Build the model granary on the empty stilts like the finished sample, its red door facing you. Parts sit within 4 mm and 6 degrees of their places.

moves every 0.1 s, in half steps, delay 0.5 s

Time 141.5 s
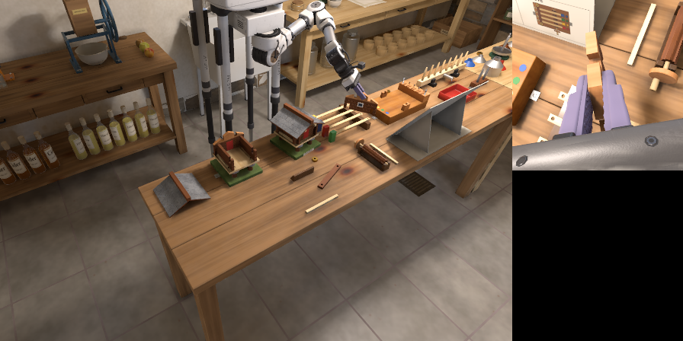C543 R623708586562571467453501412011e578652694

R442484433500538500500e520494472
R439482436498538501500e517494471
R436482438498538501500e518496469
R433484442500540500500e518496469
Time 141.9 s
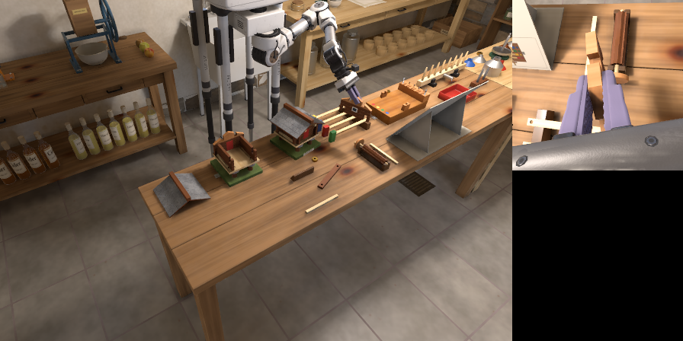C543 R612705571550571451430500429011e581650689

R429486444500540500500e518494464
R429484446500538500500
R425482448500538500500
R422484452500538500500
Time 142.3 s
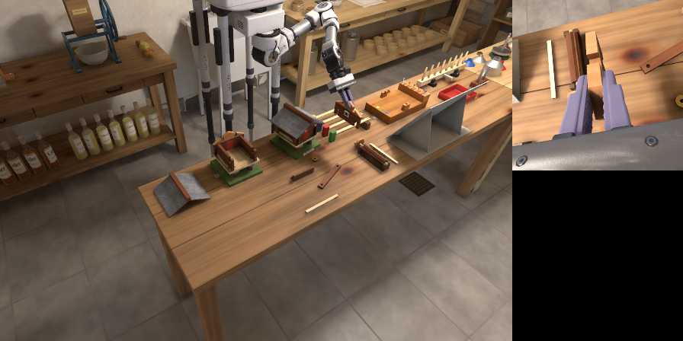C543 R599701557535571438413500451011e585649682

R421484454498538501500
R420482457498538501500
R417482459500538500500
R414482462500540500500
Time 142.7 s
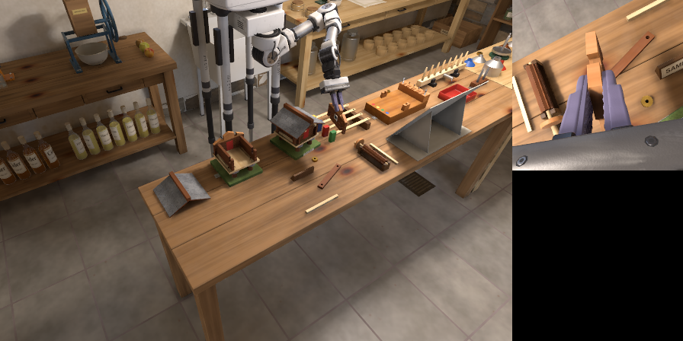C543 R584698545516571431403500477011e589648674

R411482464500540500500
R410480467500538500500
R405478471500538500500
R402476473500538500500
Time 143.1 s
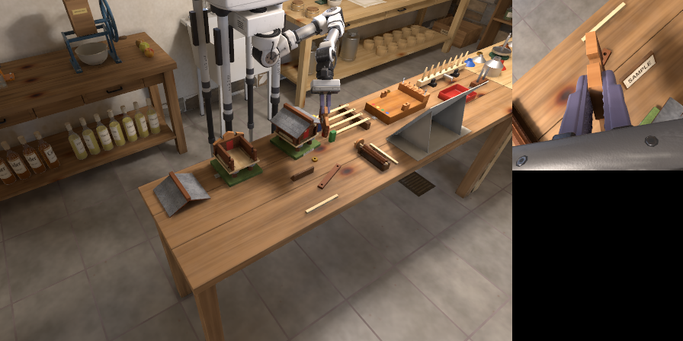C543 R567694536497571429400500505011e594649664

R398476475498538501500
R395476477500538500500
R393478477500538500500
R389486479500536500500
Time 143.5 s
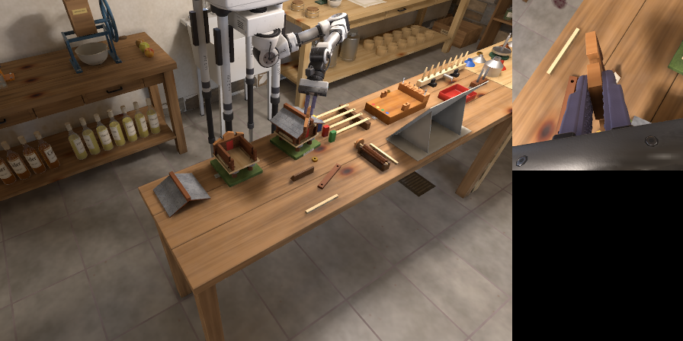C543 R548690529477571433406500533011e598652650

R389498479498534501500
R393520477500534500500
R403542477500532500500
R420564477501526502500
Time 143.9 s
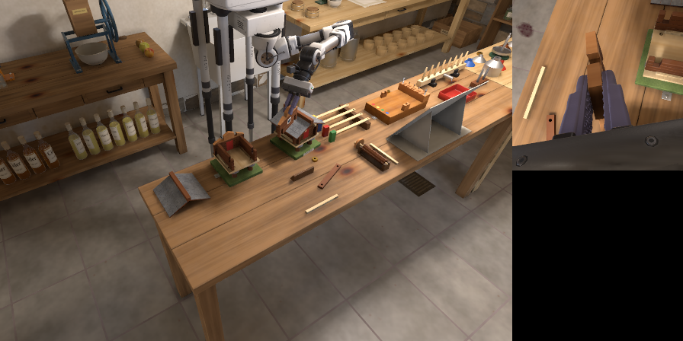C543 R525685524459571443419500558011e599653632

R435574481498522501500
R453572486498516501500
R465562488500508500500
R477546489
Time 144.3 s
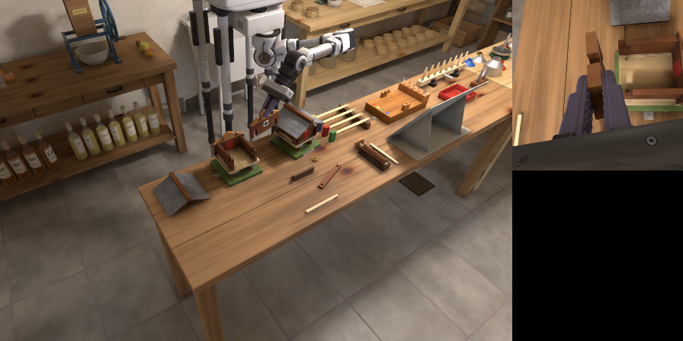C543 R503689519447571454435500576011e596655611

R485532492500502500500
R494518496
R497506499500500500500
R500500500
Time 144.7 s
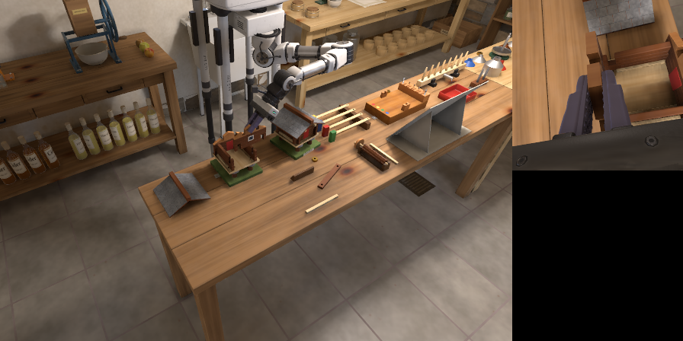C543 R492704516441571461445500583011e593662599

hold
R500500500
R489502501
R478506504
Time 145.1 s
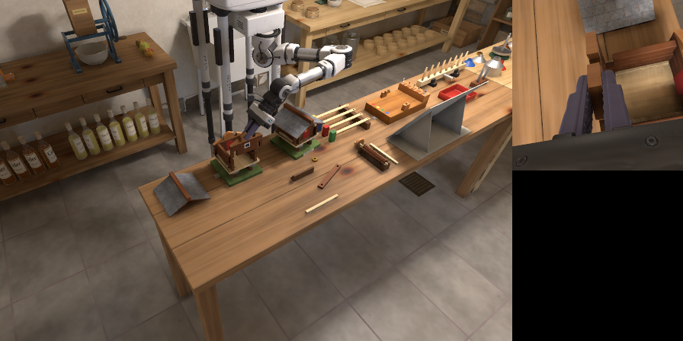C543 R489709515441571461446500584011e592664597

R476516505
R479526504
R489532501
R496530502
R501526502
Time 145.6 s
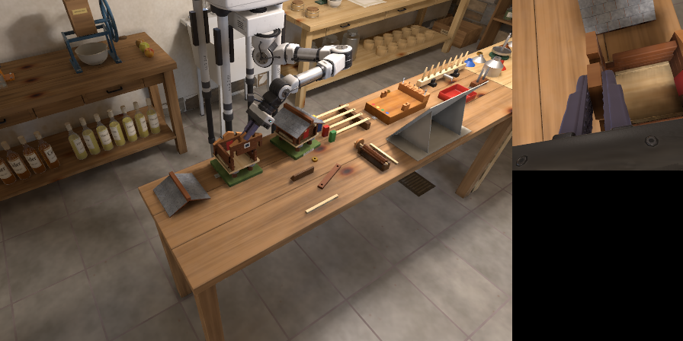C543 R488709515441571461445500584011e591663595

R500518500
R500514500
R500510500
R500512500
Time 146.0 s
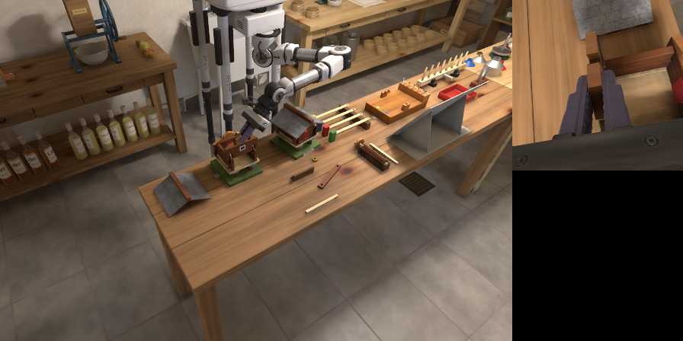C543 R485714515441571461445500584011e590665593

R500514500
R500516500
R500516500
R500514500
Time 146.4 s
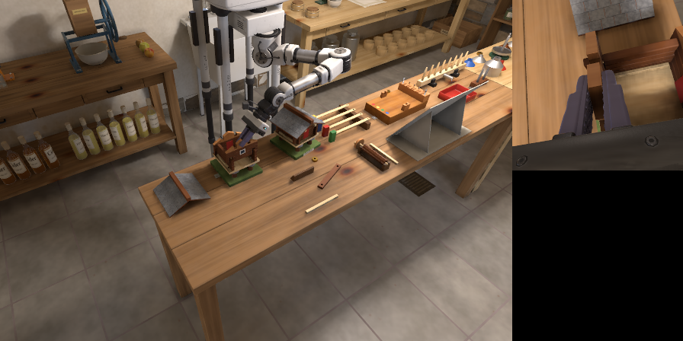C543 R485718516441571461445500584011e590666593

R500514500
R500516500
R500516500
R500512500
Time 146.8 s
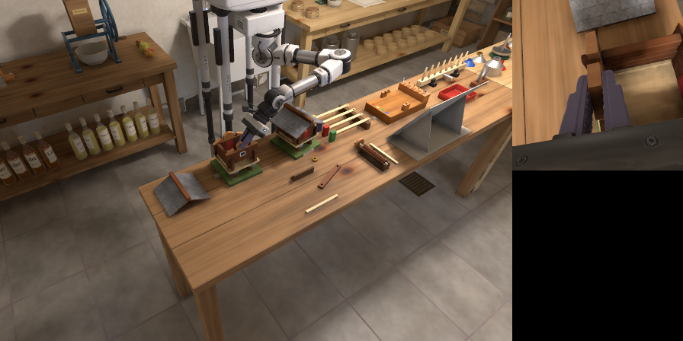C543 R485721516441571461445500584011e590668592

R500508500
hold
hold
R500502500500500500514
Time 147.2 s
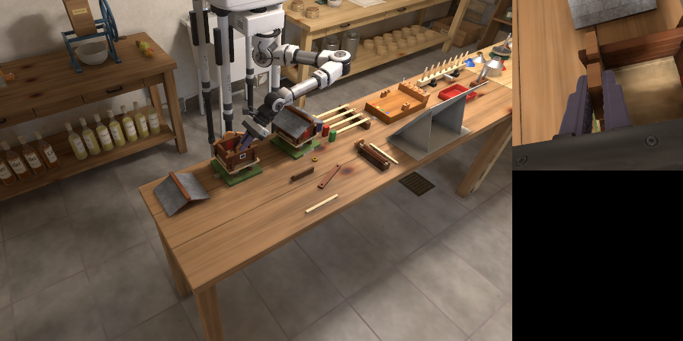C543 R484725515441571461445500584011e590669592

hold
hold
hold
hold
hold
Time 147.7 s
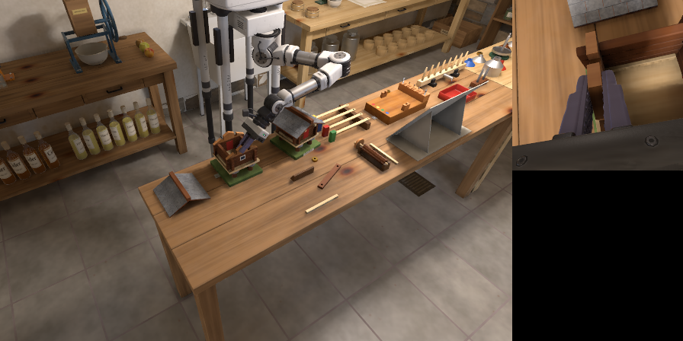C543 R484726515441571461445500584011e590670592

hold
hold
hold
R500496500500500500535
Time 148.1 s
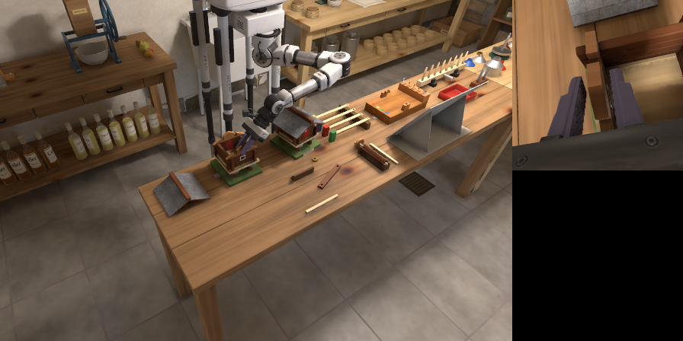C543 R484726515441571461445500584025e590670592

R500476500
R503456501
R523444506500496500500
R550448511500492500500
R580466518502486499500
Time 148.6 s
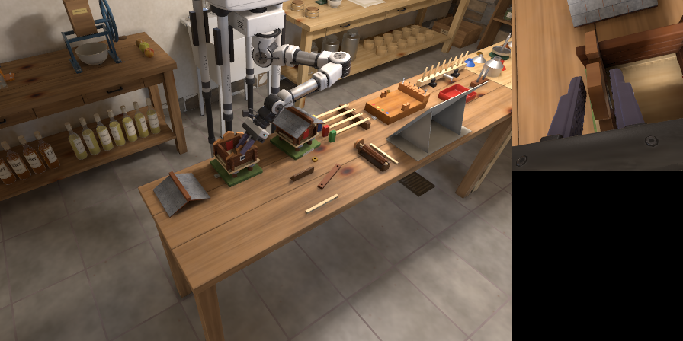C543 R484726515441571461445500584025e590670592

R598486523502482499500
R605500523502480499500e534492599
R608506524502478499500
R608508524502476499500
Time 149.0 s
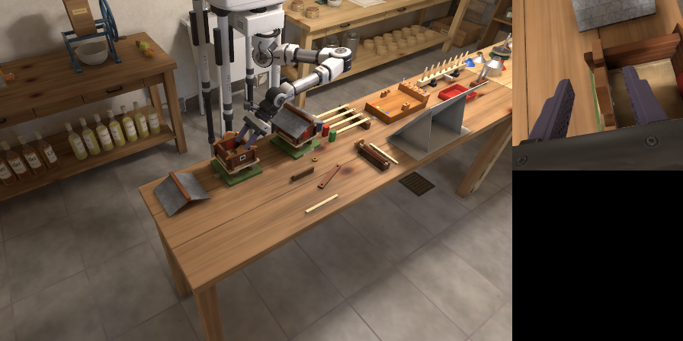C543 R489716517442571459443501582060e593665598

R608510524504474498500
R608510524504474498500
R610510523504472498500
R611510525504470498500
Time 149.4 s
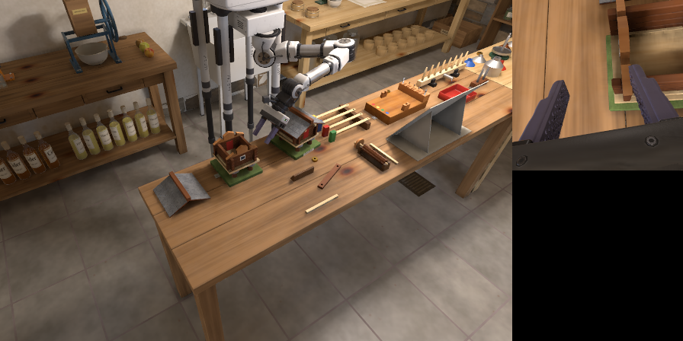C543 R511714521449572452432500573060e599663617

R611510525504468498500
R611508525504468498500
R611508525504468498500
R611510525504468498500
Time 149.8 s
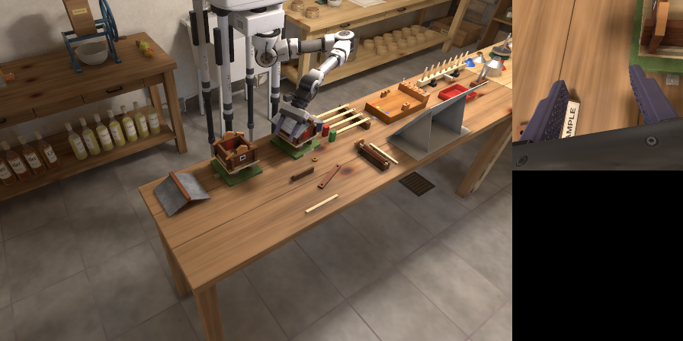C543 R534716527459573445419499559060e602663637

R609510526504468500500
R609508526503468501500
R612508527503468501500
R612510527504468500500
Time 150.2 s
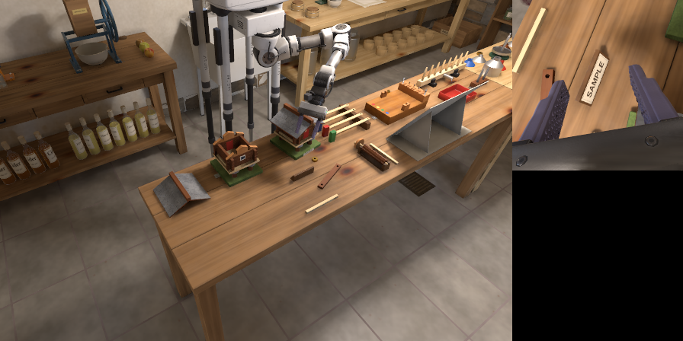C543 R558718532474575439408499538060e600662653

R610510528504468500500
R609508526502470499500
R610508528502470499500
R610510528503472501500
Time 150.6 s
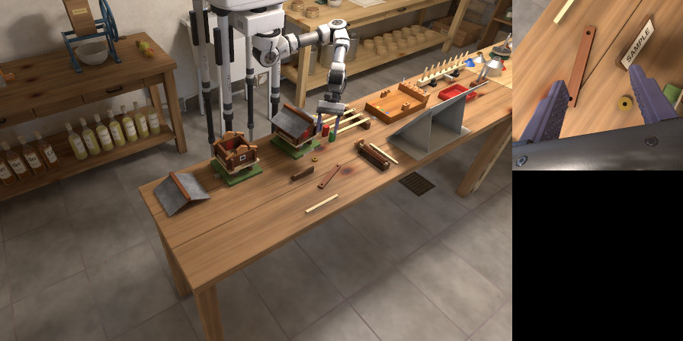C543 R581720538488576436401498516060e597661664

R610510528503472501500
R610508528503474501500
R608508529503476501500
R604508529503478501500
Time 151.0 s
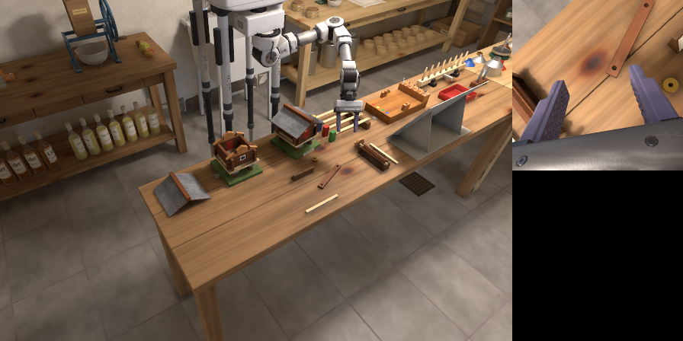C543 R604722543502577437400497493060e595661669

R597508525502482499500
R584506521502486499500
R570506519502488499500
R552504514502492499500
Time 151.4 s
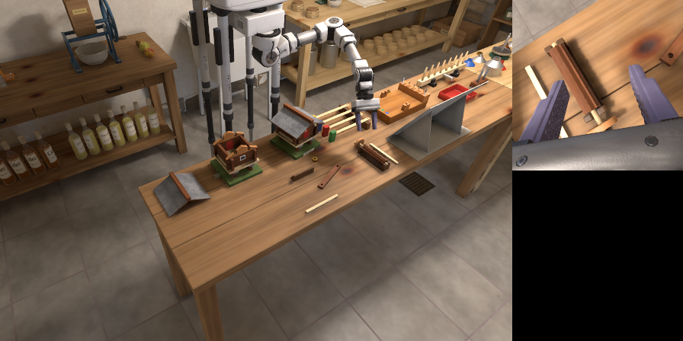C543 R627724549513579440403496475060e595663670

R536502509500494500500
R520500504
hold
hold
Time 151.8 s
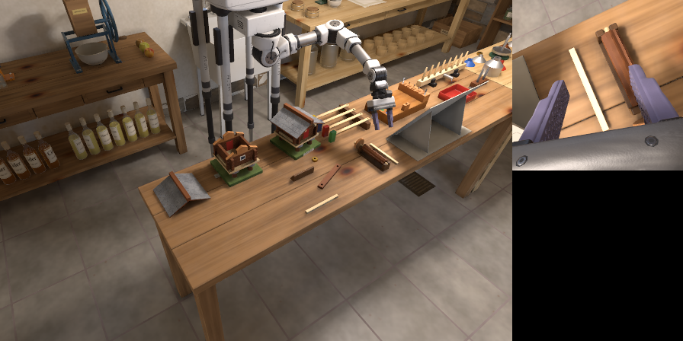C543 R645726554519580443407496464060e596665668

hold
R503512492500498500468
R505526484500496500500
R507534479500496500500
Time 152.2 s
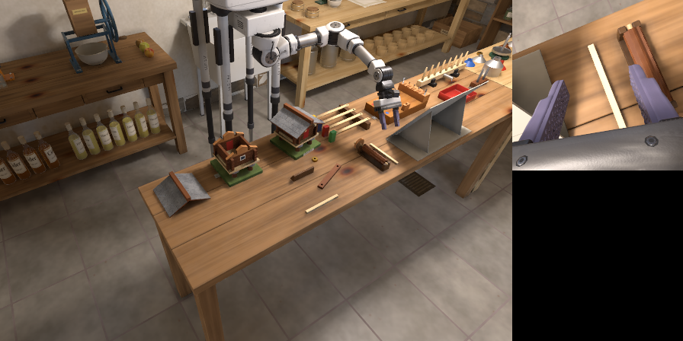C543 R650726555520580443408496462060e597667668

R507536479501494497500
R508536480501494497500
R507534483501494497500
R506536486500492500500
R506536486500492500500
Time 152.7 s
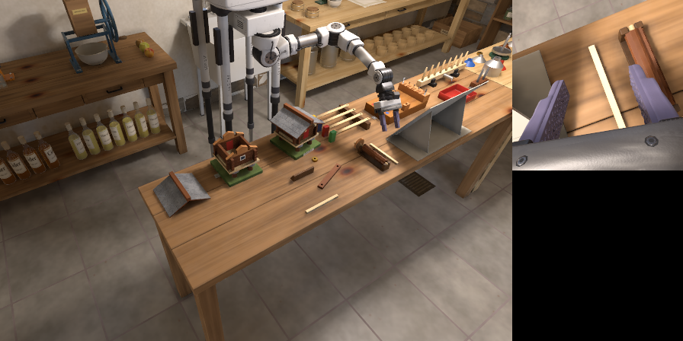C543 R651729553521580443408496460052e598668665

R506536486501492497500
R505536488501492497500
R504538489502492499500
R505540493502492499500
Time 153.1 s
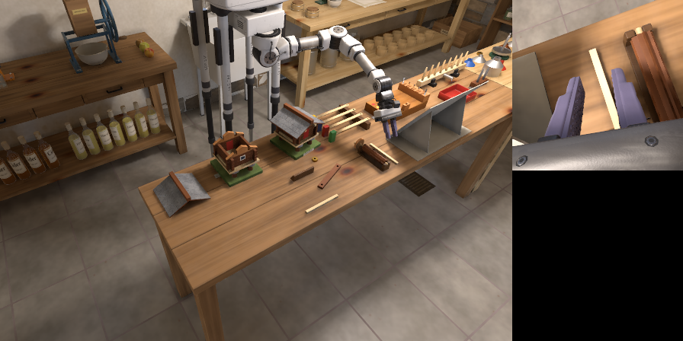C543 R653737549525580445410498456028e600670660

R504540494501494497500
R503538496499494498500
R503538496500494500500
R501540497
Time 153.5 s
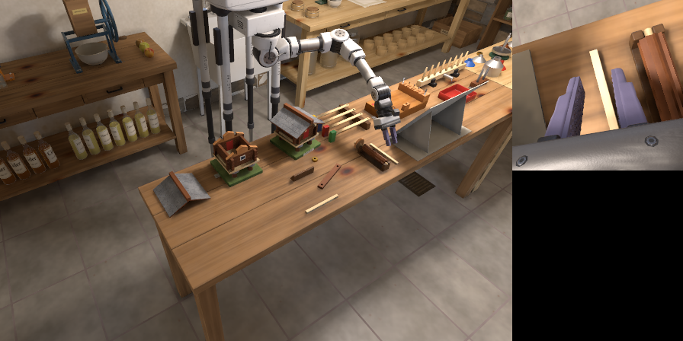C543 R654745546529580447413499451028e601673655

R500536500
R501530502
R500516500
R500506500
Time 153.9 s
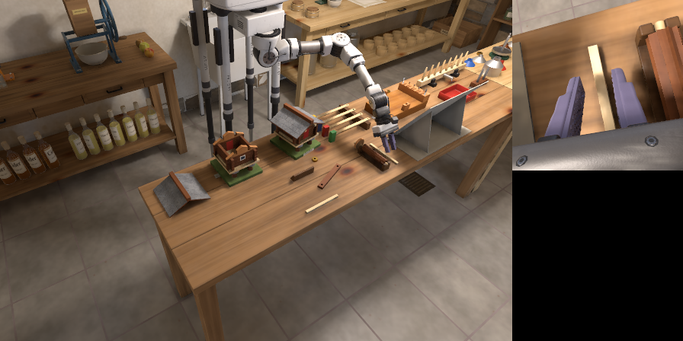C543 R655753545532580449415500447028e602676653

hold
R500500500500500500472
hold
hold
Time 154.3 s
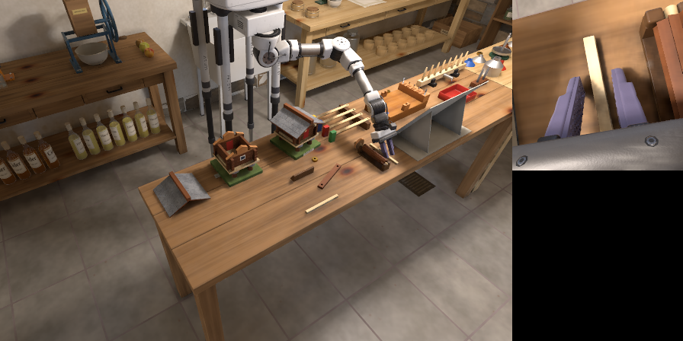C543 R655760545532580449416500446028e602680651

hold
hold
hold
hold
hold
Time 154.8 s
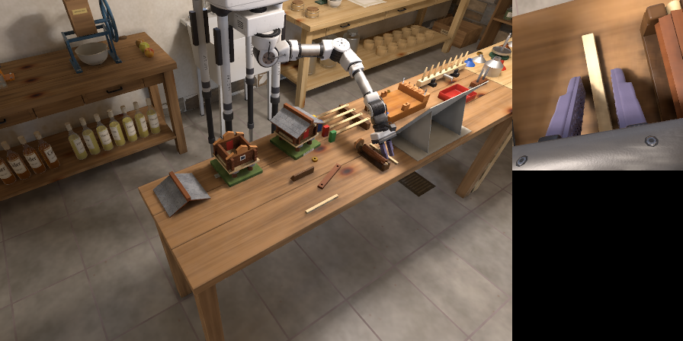C543 R655760545532580449416500446013e602680651

R496478504
R492454511
R486428525e492444533
R478414538
R478404545
R476400546
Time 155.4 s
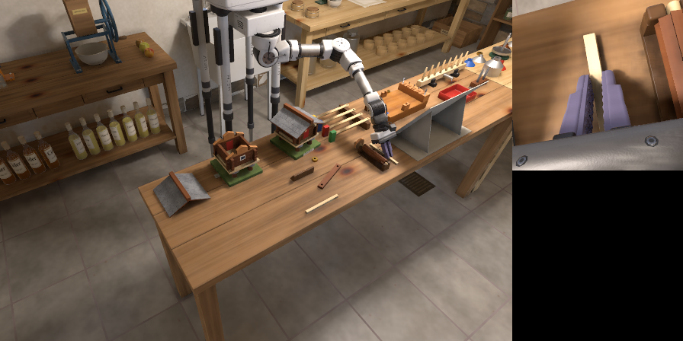C543 R654759545532580449416500446010e602679652

R476400546
R478398545
R477398543
R471398541
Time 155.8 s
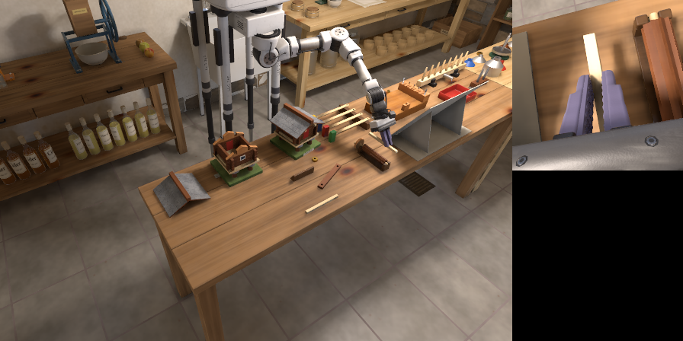C543 R651742552533580449416500446010e599667661

R455406531e465462546
R437416518e473482540
R418438496e486504529
R403462477e494498510
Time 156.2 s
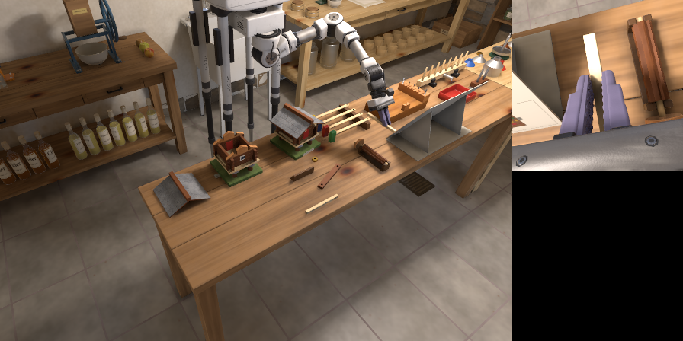C543 R646720562533580449416500446010e592654672

R397484460e507502487
R397498451e518506473
R400510447e522502460
R401514444e524494445
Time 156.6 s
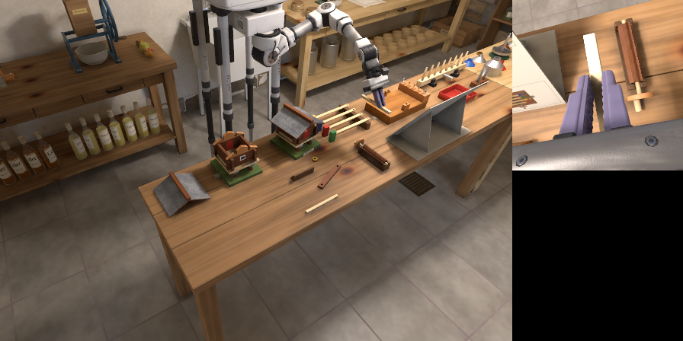C543 R633703566533580449416500446010e586649681

R399514445e532514439
R398512448e533516432
R397512451
R396512453
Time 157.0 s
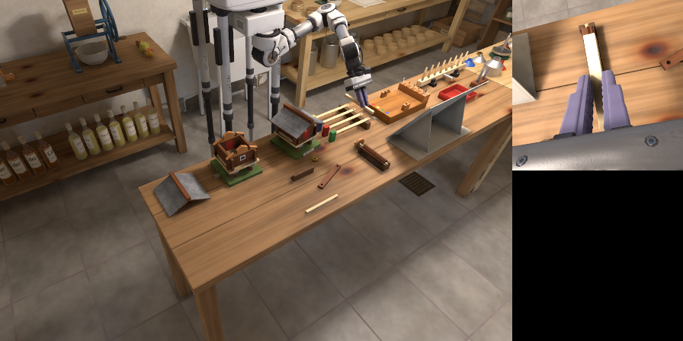C543 R612701556533580449416500446010e589649676

R395512459
R394512461e521516403
R393512464e518524393
R392512467e504504386
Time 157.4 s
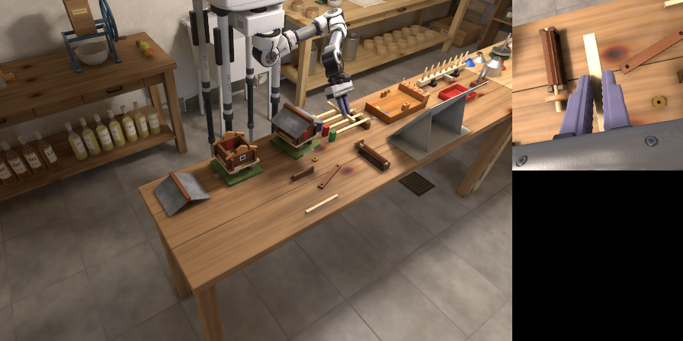C543 R590704545533580449416500446010e595650662

R391512474
R389512479
R388512482
R388512482e474520372
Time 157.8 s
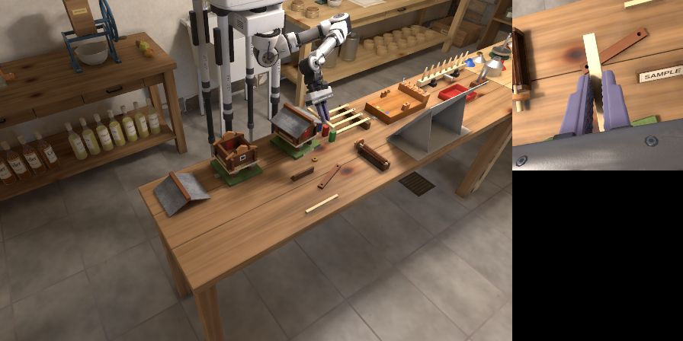C543 R565707536533580449416500446010e599651641

R387512485e464528368
R387514489501498502500
R388512491
R388512491500500500500
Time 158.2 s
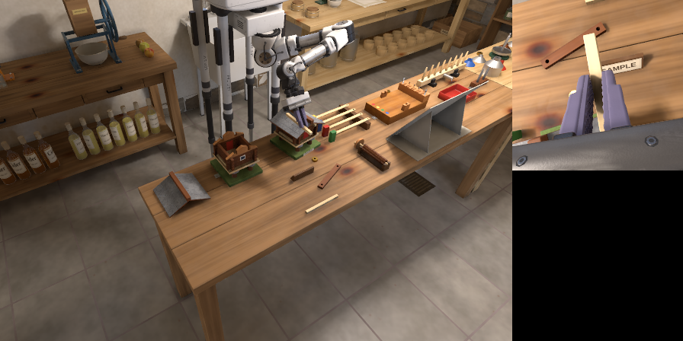C543 R545709532533580449416500446010e595648617

R390512490
R396514489
R410512489e419494426
R425510488e429488446
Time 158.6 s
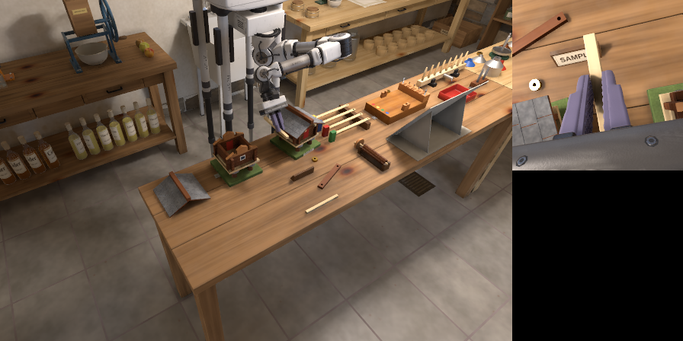C543 R521712530533580450417500445010e585651590

R445506489
R462504490
R481502494
hold
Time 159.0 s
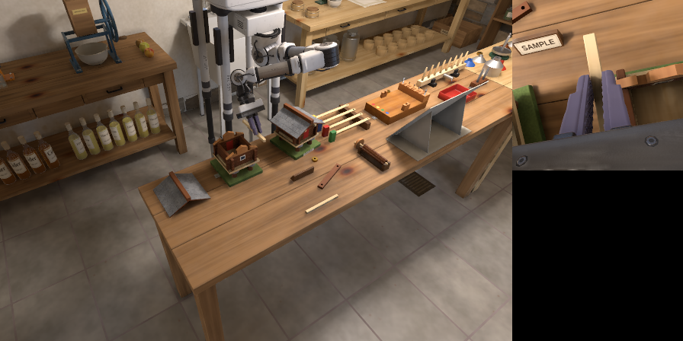C543 R499715527533580450417500445010e567650570

R500500500
hold
R500502500
R500510500
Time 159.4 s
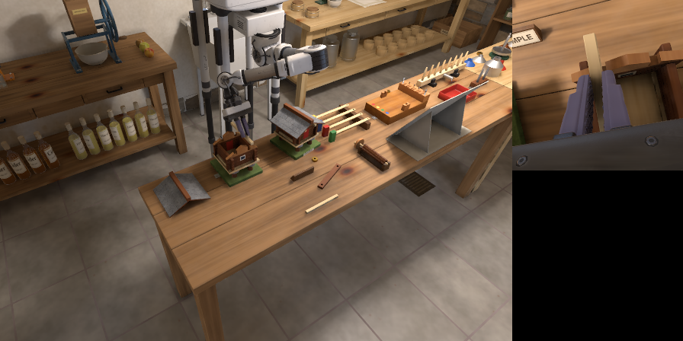C543 R490715526533580450416500445010e559650565

R500520500499500498500
R500522500
R500520500
R500514500
R500510500
R500510500
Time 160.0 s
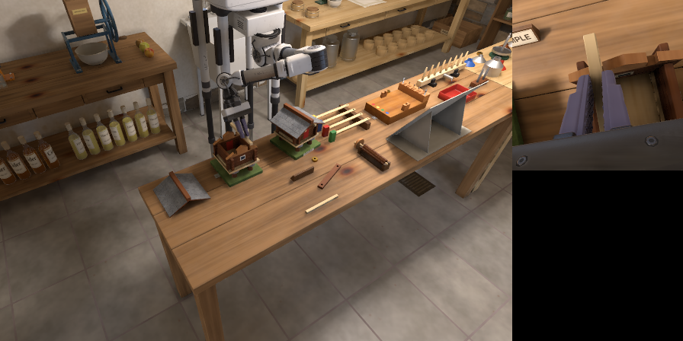C543 R490717525533580450416500445010e558651564

R500512500
R500516500
R500516500
R500512500
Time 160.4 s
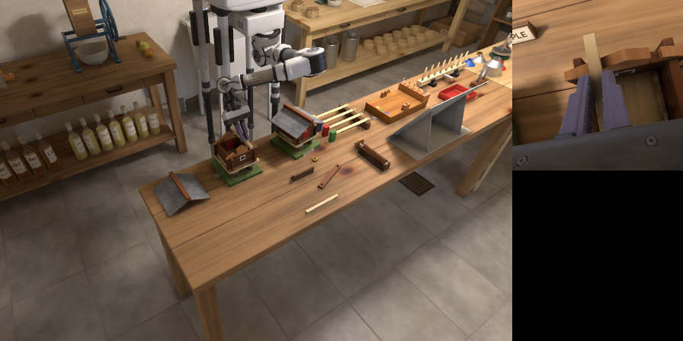C543 R490721525533579449416500445010e558652563

R500512500
R500512500
R500510500
hold
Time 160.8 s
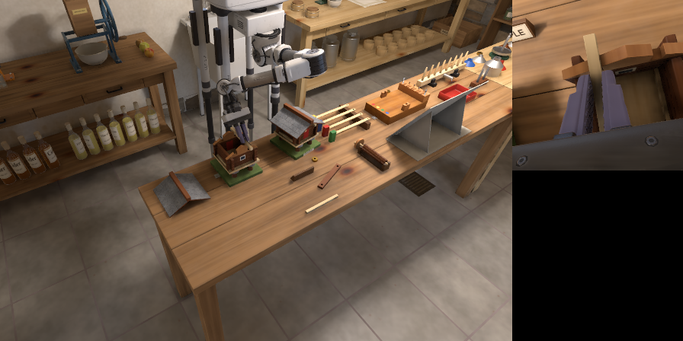C543 R491723525534579449416500445010e558654563

hold
hold
R500502500500498500514
hold
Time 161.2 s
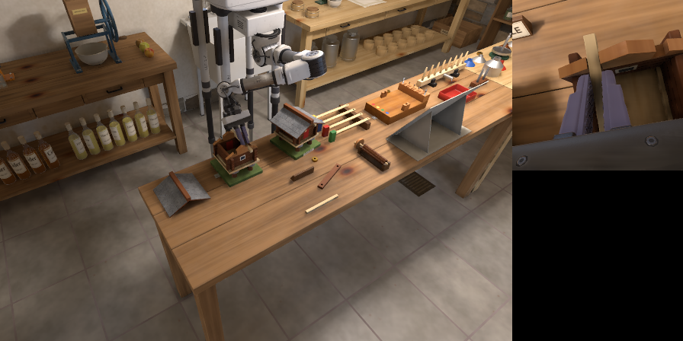C543 R491726525534579449416500445010e557655562

hold
hold
hold
hold
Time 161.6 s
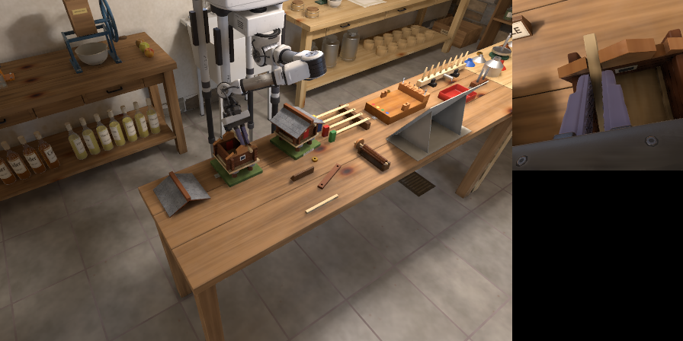C543 R490726526534579449417500445010e557655562

R500500500
hold
hold
R502478499500502500535
R506458495500506500500
